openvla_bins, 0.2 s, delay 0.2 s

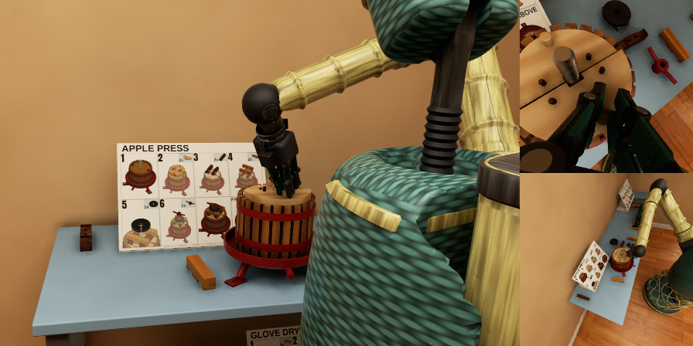R 66 26 1256, 26 73 63, 81 19 -55, 14. Camera 591, 5 -96 -26

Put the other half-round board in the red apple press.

127 132 128 128 128 128 1
